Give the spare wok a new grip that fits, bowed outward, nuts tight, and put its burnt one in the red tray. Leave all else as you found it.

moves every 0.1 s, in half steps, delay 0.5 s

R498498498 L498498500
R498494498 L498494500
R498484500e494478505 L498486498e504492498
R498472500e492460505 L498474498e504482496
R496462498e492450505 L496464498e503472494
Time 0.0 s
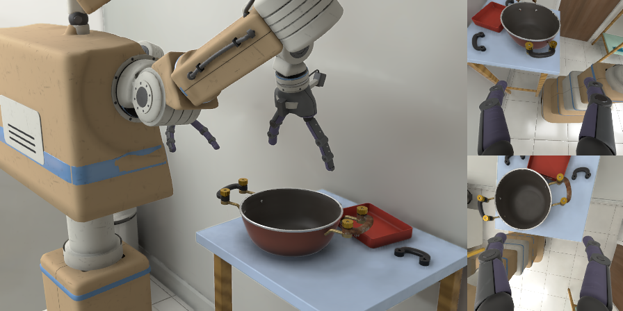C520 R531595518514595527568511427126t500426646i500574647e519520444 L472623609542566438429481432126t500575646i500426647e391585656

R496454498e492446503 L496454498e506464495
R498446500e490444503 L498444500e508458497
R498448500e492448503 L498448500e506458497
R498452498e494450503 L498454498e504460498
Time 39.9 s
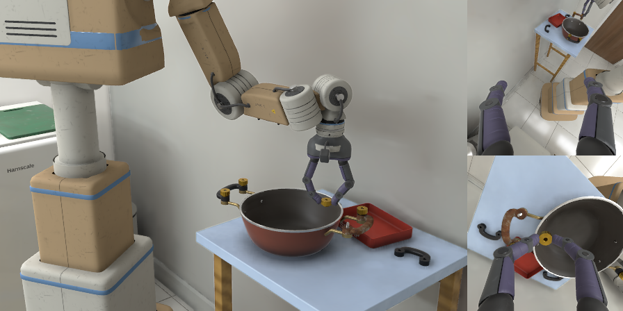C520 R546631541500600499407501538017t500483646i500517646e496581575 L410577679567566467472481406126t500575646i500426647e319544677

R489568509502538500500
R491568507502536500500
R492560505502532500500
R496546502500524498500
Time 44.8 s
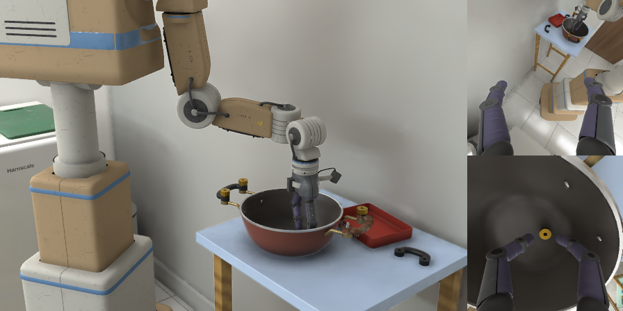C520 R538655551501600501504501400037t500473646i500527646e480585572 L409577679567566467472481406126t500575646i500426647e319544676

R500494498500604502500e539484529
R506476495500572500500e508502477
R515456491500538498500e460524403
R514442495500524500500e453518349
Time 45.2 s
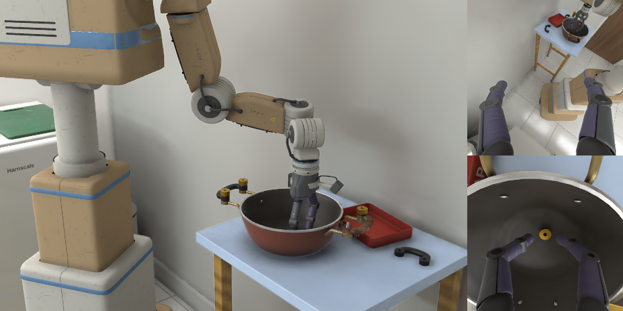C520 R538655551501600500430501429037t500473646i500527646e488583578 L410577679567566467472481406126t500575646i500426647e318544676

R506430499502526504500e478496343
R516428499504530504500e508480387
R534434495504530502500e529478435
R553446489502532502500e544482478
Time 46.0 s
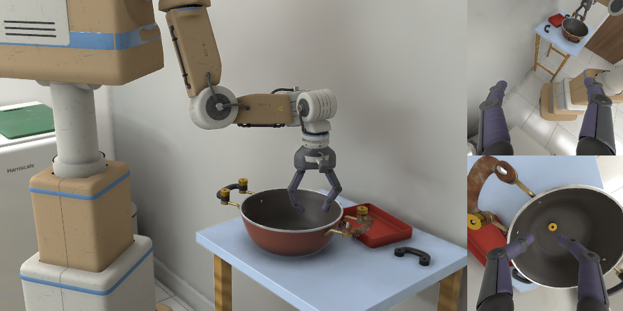C520 R545636549501600499400501499037t500473646i500527646e489581547 L409577678567566467472481406126t500575646i500426647e319544676

R555494487500520498500
R531494491500512498500
hold
hold
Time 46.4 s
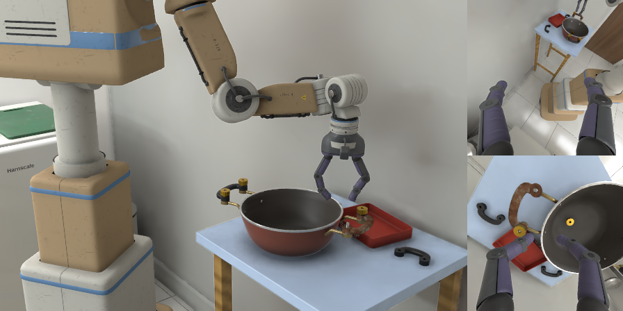C520 R559631546500600500402500521037t500473646i500527646e498578550 L410577679567566467472481406126t500575646i500426647e319544677

hold
R498498498
hold
hold
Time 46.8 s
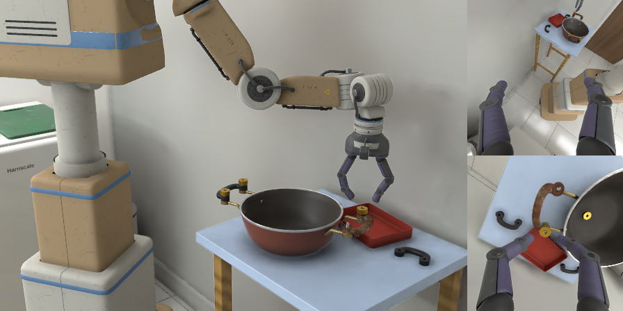C520 R570630544500600501406500534037t500473646i500527646e511572557 L410577678567566467472481406126t500575646i500426647e318544676

hold
R496508500
R496522500
R498526498498500500500
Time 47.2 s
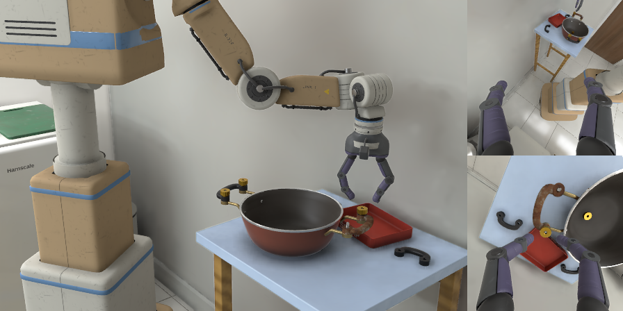C520 R570630544500600500406500533037t500473646i500527646e511573557 L410577678567566467472481406126t500575646i500426647e318544676

R498524498
R496518500
R496510498
hold
R498498498
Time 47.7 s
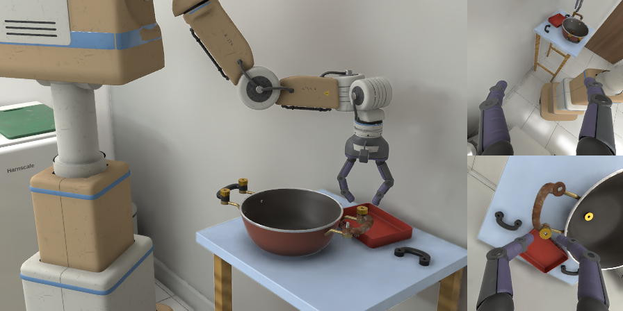C520 R570634544500600500406500534037t500473646i500527646e512573561 L410577678567566467472481406126t500575646i500426647e318544676

hold
hold
Rt500505500i500495500
R498496498502498500500
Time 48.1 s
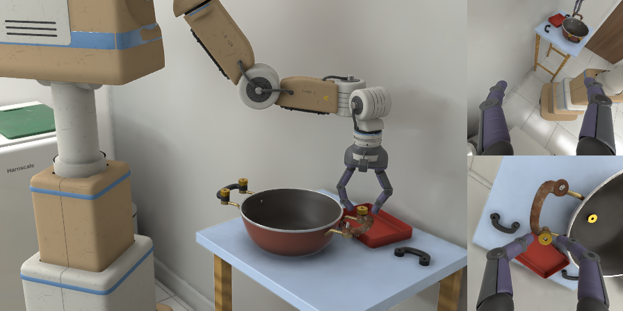C520 R569638544500600500406500533037t500473646i500527646e512573563 L410577678567566467472481406126t500575646i500426647e318544676

Rt500505500
Rt500505500i500495500
Rt500505500
R498496500500498500500t500505500i500495500
Rt500505500i500495500
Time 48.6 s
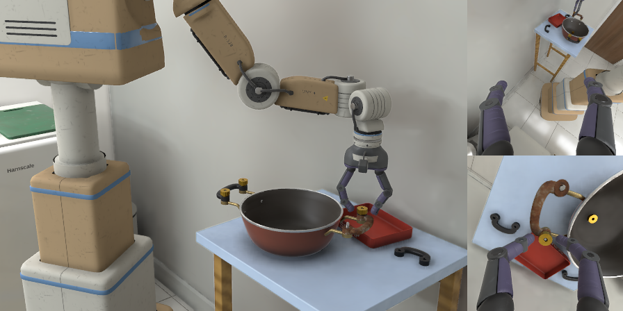C520 R570638544500600500406500533030t500476646i500524646e512573563 L410577678567566467472481406126t500575646i500426647e318544676

R498496498500496500500t500503499i500496499
R498498498500480500500t500509496i500486495
R496498498500462500500t500515493i500477490
R496496498500454500500t500517492i500475488
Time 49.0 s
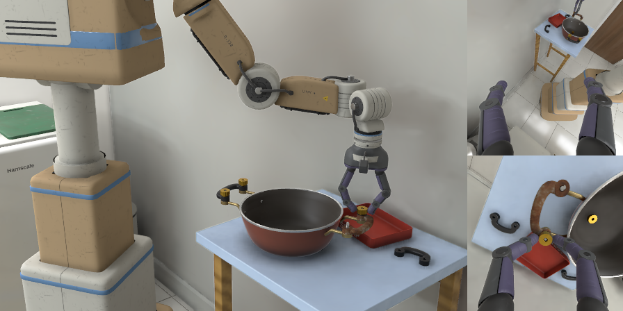C520 R570638544500600500405500532021t500482646i500519647e512573563 L410577678567566467472481406126t500575646i500426647e318544676

R498496498500456498500t500518492i500475488
R498496500500474498500t500517493i500475489
R498496500500490500500
R498496498
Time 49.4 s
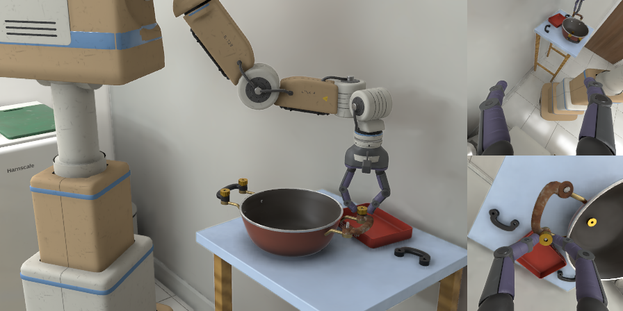C520 R570638544500600500402500518018t500483646i500518646e511573562 L410577678567566467472481406126t500575646i500426647e318544676

hold
hold
hold
R496496498500456500500
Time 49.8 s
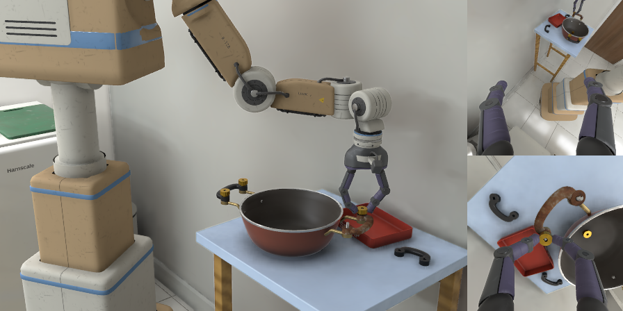C520 R570638544500600500400500497017t500484646i500517646e510574562 L410577678567566467472481406126t500575646i500426647e318544676

R496496500500412500500
R498496500502394500500
R498496498502390498500
R498496498500394498500
R498496498500394500500
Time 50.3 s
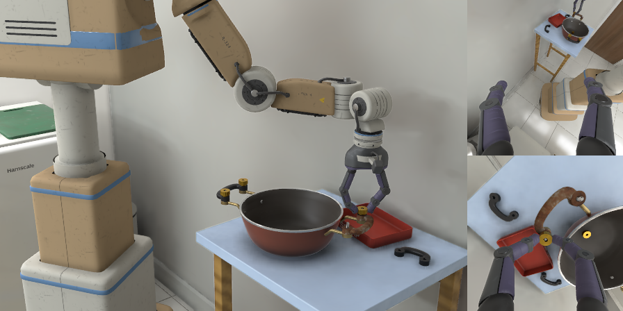C520 R570638544500600500401500484017t500484646i500517646e509574561 L410577678567566467472481406126t500575646i500426647e318544676

R498496498502392500500
R498496498502392500500
R498496498502392498500
R498496498502392498500
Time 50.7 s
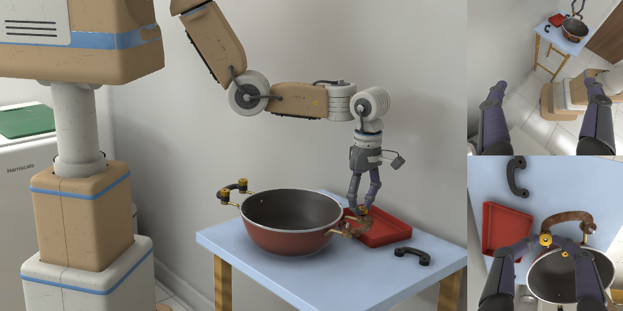C520 R570638544500600500442500418017t500484646i500517646e505576560 L410577678567566467472481406126t500575646i500426647e318544676

R498496500500392500500
R498496500500392500500
R498496498502392500500
R498496498502392500500
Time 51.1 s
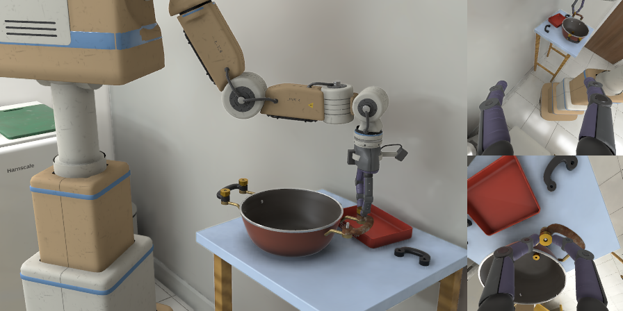C520 R569638544500600500519500402017t500484646i500517646e504577559 L410577678567566467472481406126t500575646i500426647e318544676

R498496498500392500500
R498496498500392500500
R498496498502394500500e515490487
R498496498502392500500
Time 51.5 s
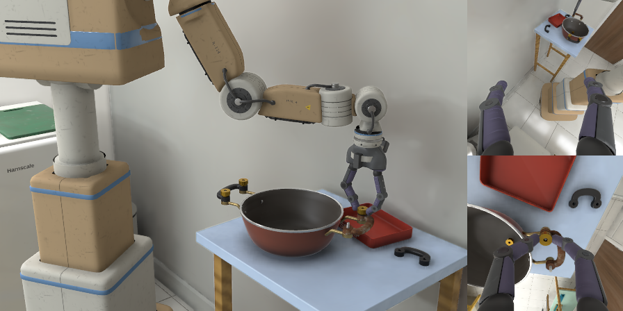C520 R570638544500600500584500445017t500484646i500517646e503577559 L410577678567566467472481406126t500575646i500426647e319544676

R498496498500394500500
R498496500500392500500
R498494500500392500500
R498496498502396500500
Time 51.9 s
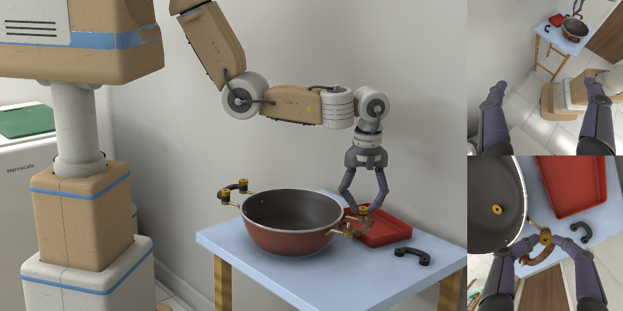C520 R570638544500600500597500523017t500484646i500517646e505576557 L410577678567566467472481406126t500575646i500426647e319544676

R498496498502394502500
R496494498500390502500e520482478
R496496498500392500500e509492491
R496496500500392500500e504496496
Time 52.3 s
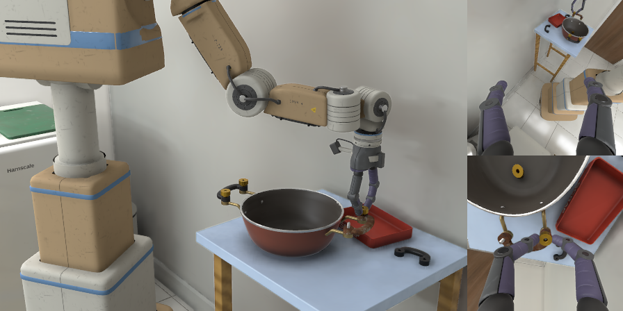C520 R570638544500600499551500586017t500484646i500517646e508574553 L410577678567566467472481406126t500575646i500426647e318544676

R496494500500394500500e502498500
R498496498500394500500e500500502
R498496498502392500500e500500502
R498496498500390500500e502498500
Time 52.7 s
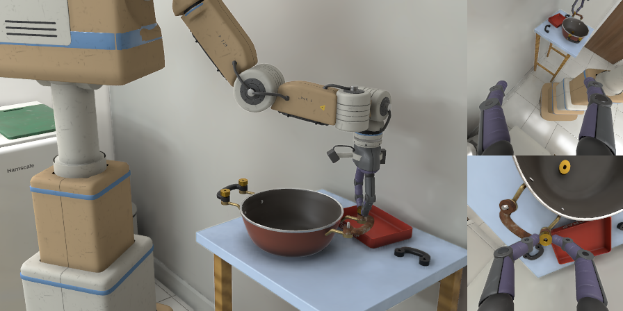C520 R570638544500600500473500596017t500484646i500517646e512570549 L410577678567566467472481406126t500575646i500426647e318544676

R498496498500392500500e500500502
R496494498500398500500
R496496500500436500500e505494494
R498496498500476500500
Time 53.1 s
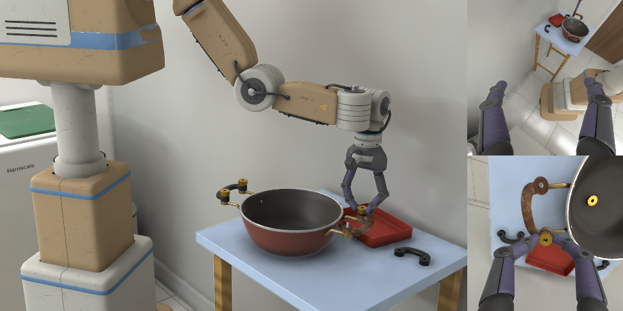C520 R570638544500600500412500548017t500484646i500517646e512570549 L410577679567566467472481406126t500575646i500426647e318544676

hold
hold
hold
hold
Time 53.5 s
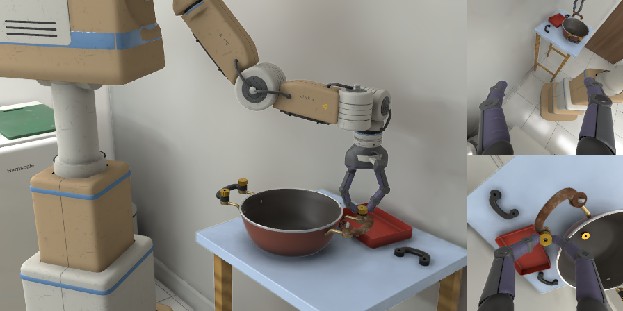C520 R569638544500600500402499483017t500484646i500517646e512569548 L410577678567566467472481406126t500575646i500426647e318544676

R498494498
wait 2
Rt500513495i500481492
R498494498500502498500t500504499i500493498
Rt500499500i500501500
R498494500500510500500t500497500i500503500
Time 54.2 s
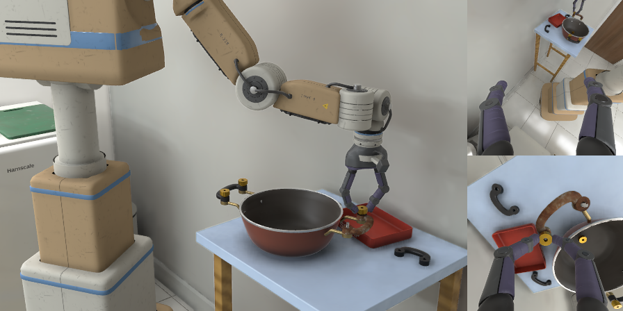C520 R570637544500600500402500481017t500484646i500517646e512569548 L410577678567566467472481406126t500575646i500426647e318544676

R498496500500548500500t500495500i500504500
R498496498500588500500t500494500i500505500
R496498498500606500500i500504500
R496498500500610500500i500502500
R496498500500608500500
R498496498500608500500
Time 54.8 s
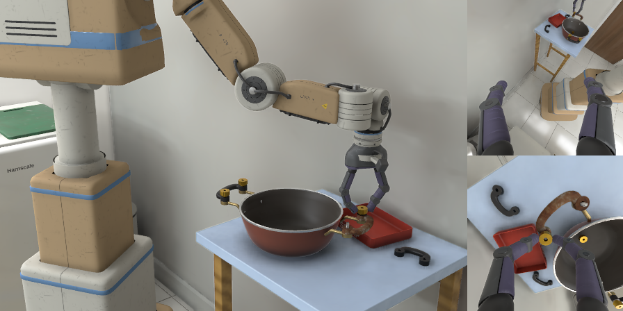C520 R570637544500600500401500489023t500481646i500521647e512570549 L410577678567566467472481406126t500575646i500426647e318544676

R498496498500608500500
R496498500498610500500
R498496498498608500500
R498496498498612500500
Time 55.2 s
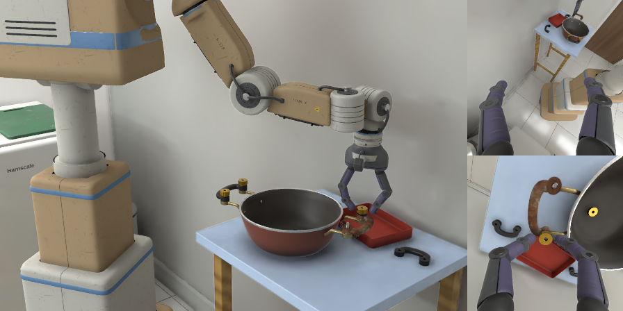C520 R570637544500600500416500554032t500476646i500524647e509573553 L410577678567566467472481406126t500575646i500426647e318544676

R498496498500608498500
R498498500500610498500
R498498500500608500500
R498498498500608500500
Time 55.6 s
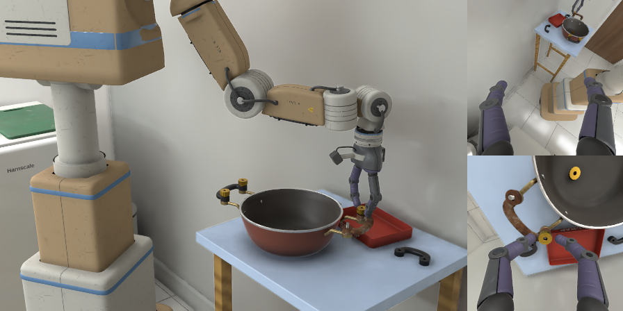C520 R569637544499600500493500600032t500476646i500524647e505576557 L410577678567566467472481406126t500575646i500426647e318544676

R498496498500610500500
R498496498498610500500
R498496498498608500500
R498498498500610500500
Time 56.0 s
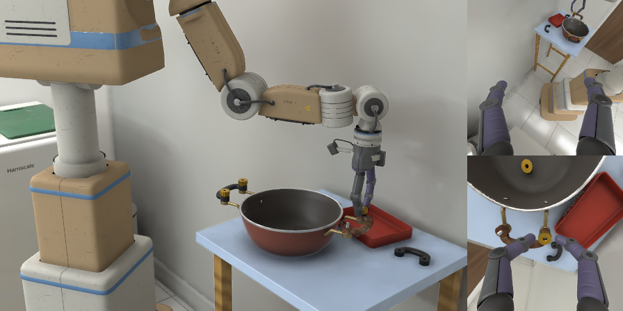C520 R570637544500600500568500573032t500476646i500524647e504577559 L410577678567566467472481406126t500575646i500426647e319544676

R498496498500608500500
R498496498500610500500
R498496500500610500500
R498498500500612500500
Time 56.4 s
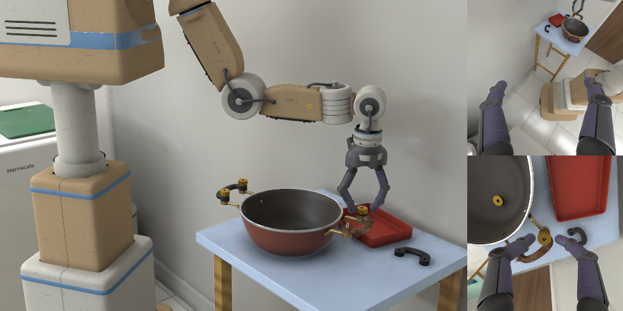C520 R570637544500600500600500500032t500476646i500524647e504577559 L410577678567566467472481406126t500575646i500426647e319544676

R498496498500608500500
R496496498498610500500
R496496498498610500500
R498496498500608500500e534480517
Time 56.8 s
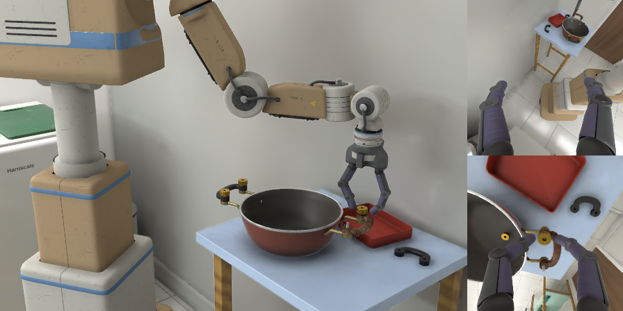C520 R570637544500600500576500435032t500476646i500524647e505577560 L410577678567566467472481406126t500575646i500426647e319544676

R498498500500610500500
R498496500500610502500e525482514
R498496498500610502500e510492505
R498496498500608500500e506496503
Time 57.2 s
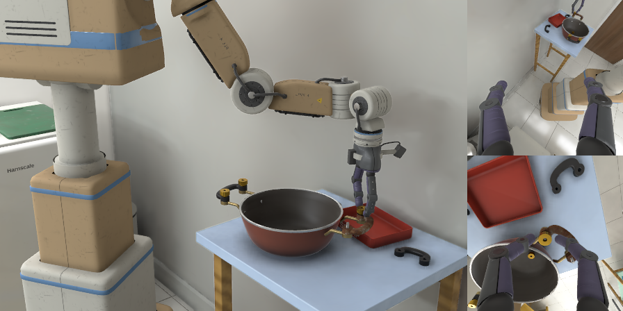C520 R569637544500600500493500400032t500476646i500524647e510574561 L410577678567566467472481406126t500575646i500426647e318544676

R498496498498610500500e504498504
R498496500500606500500e500500502
R498498500500582500500e500500502
R496498498500554500500
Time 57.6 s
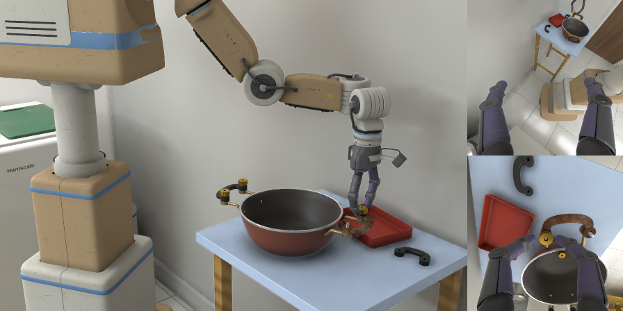C520 R570637544500600500422500437032t500476646i500524647e515571564 L410577679567566467472481406126t500575646i500426647e318544676

R498496498500530500500e500500500
R498496498500518500500
R496496498500508500500
R498496500500504500500
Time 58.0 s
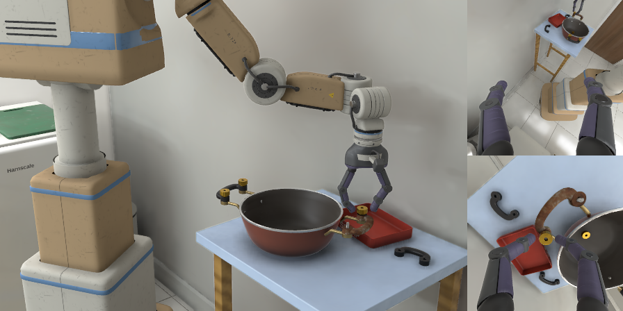C520 R570637544500600500401500511032t500476646i500524647e515571564 L410577678567566467472481406126t500575646i500426647e318544676

R498498500
hold
hold
hold
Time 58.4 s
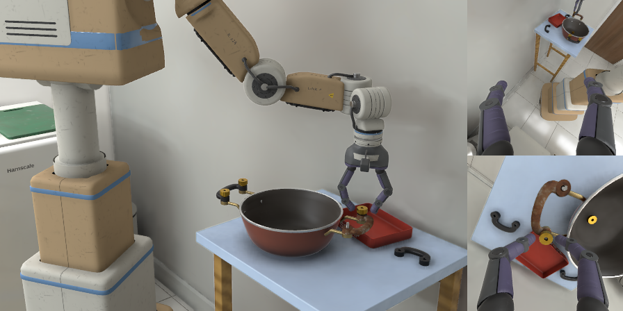C520 R570637544500600500405500532032t500476646i500524647e515570564 L410577678567566467472481406126t500575646i500426647e318544676

hold
R496496498t500505500i500494500
R496498498502498500500
R496498498t500505500i500494500
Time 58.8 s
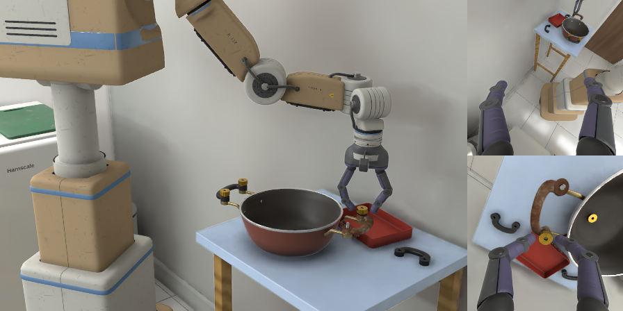C520 R570637544500600500406500533032t500476646i500524647e515570564 L410577678567566467472481406126t500575646i500426647e318544676

R498496498500498500500t500505500i500494500
R498496498t500505500i500494500
R498496498500492498500t500504499i500494498
R498496498500454498500t500509496i500484493
R496498498500414500500t500515493i500475488
R498496498500398500500t500517492i500474487
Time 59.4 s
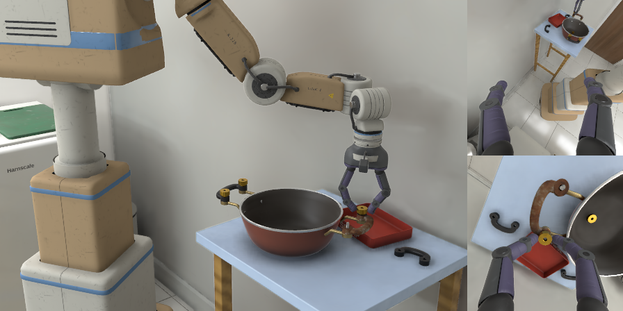C520 R569637544500600500405500532021t500481646i500519647e515570564 L410577678567566467472481406126t500575646i500426647e318544676

R498496498500392500500t500518492i500474488
R498496498500396498500
R498496498502392498500
R498494500502392500500
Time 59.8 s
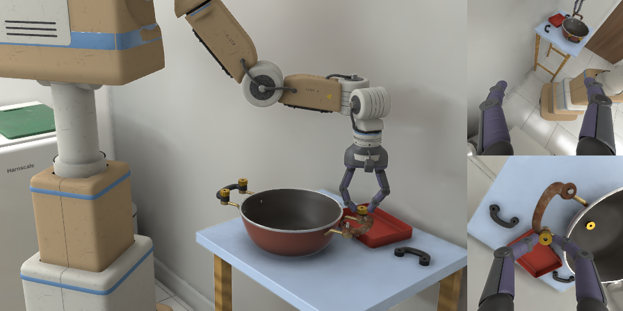C520 R569637544500600500400500500017t500483646i500517647e513572563 L410577678567566467472481406126t500575646i500426647e318544676

R498496498500394500500
R498496498500394498500
R498494498502392498500
R498496498502396500500
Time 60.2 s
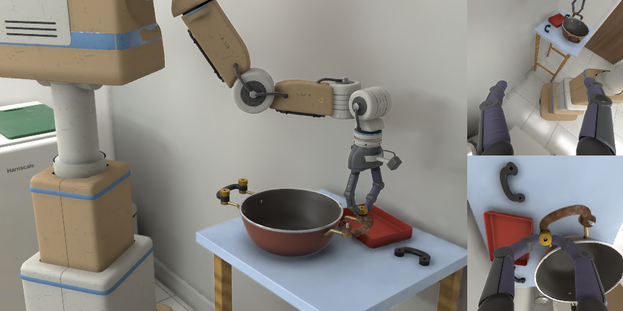C520 R569637544500600500431500428017t500483646i500517646e508575561 L410577678567566467472481406126t500575646i500426647e318544676

R498496498502394500500
R498494498500394498500
R498494498500394498500
R498496498500392500500
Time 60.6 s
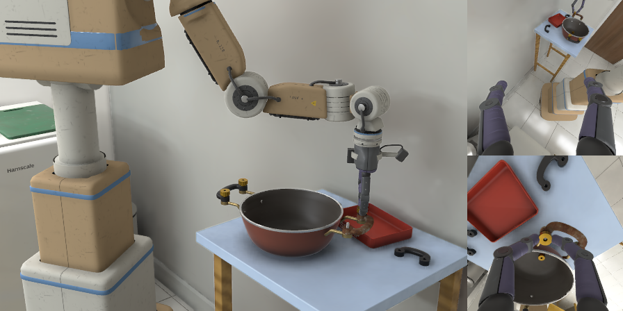C520 R569637544500600500504500400017t500483646i500517646e504577560 L410577678567566467472481406126t500575646i500426647e318544677

R498496500502394500500
R498494498502394500500
R498494498500392500500
R498496498500394500500
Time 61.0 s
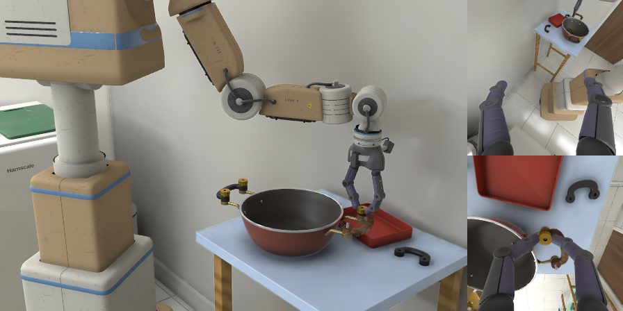C520 R569637544500600500575500433017t500483646i500517646e503578559 L410577678567566467472481406126t500575646i500426647e318544677

R498496500500394500500
R498494500500394500500e515490489
R498494498500394500500
R496496498502392500500
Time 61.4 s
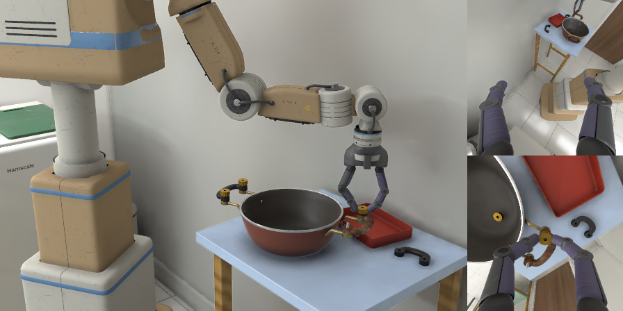C520 R569637544500600500600500507017t500483646i500517646e503577559 L410577678567566467472481406126t500575646i500426647e318544676

R496496498502394500500
R498494498500392500500
R498494498500392500500
R498494498500392500500
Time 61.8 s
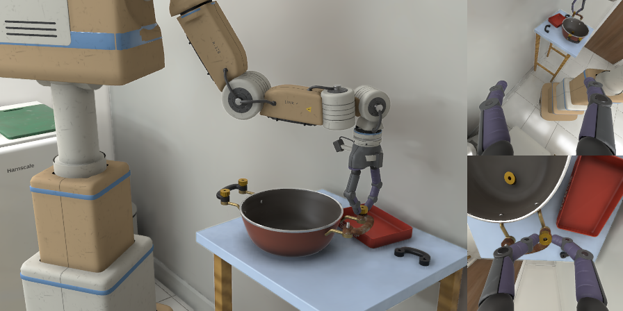C520 R569637544500600499565500576017t500483646i500517646e506576556 L410577678567566467472481406126t500575646i500426647e318544676

R498496498500396500500e518482480
R496496500500396502500e509492491
R496494500500392500500e504496500
R498494500500394500500e502498500
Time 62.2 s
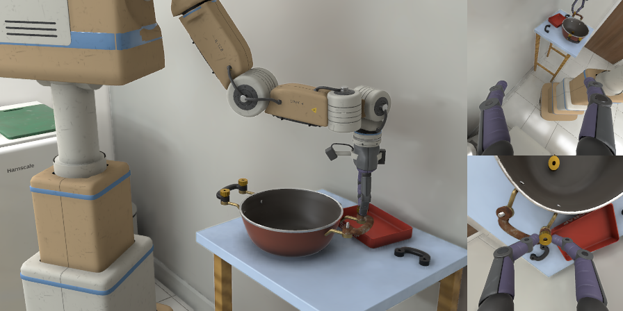C520 R569637544501600500489500599017t500483646i500517646e509573552 L410577678567566467472481406126t500575646i500426647e318544676

R498494498500392500500e502500502
R498494498500394500500e502500502
R498496498500402500500e504496496
R498496498500436500500
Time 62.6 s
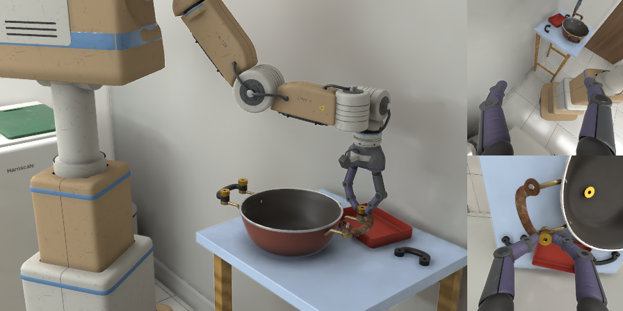C520 R569637544500600500429500570017t500483646i500517646e511571550 L410577678567566467472481406126t500575646i500426647e318544676

hold
hold
hold
Rt500509497i500486495
